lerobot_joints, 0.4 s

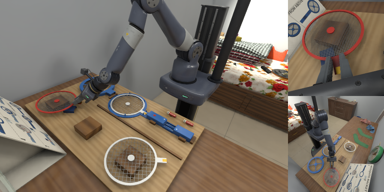R joints 19 57 90 -114 26 -41, 591 -282 62, 48 -60 -65, -78 -62 -1, 17. Torso joints 502. Camera 854 336 528, -65 -51 -57, -65 76 6
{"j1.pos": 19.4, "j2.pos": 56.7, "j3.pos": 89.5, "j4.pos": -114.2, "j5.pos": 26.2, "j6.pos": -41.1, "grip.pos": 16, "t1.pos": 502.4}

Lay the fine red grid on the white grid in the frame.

{"j1.pos": 19.0, "j2.pos": 55.3, "j3.pos": 90.0, "j4.pos": -111.3, "j5.pos": 26.3, "j6.pos": -43.5, "grip.pos": 0, "t1.pos": 502.5}
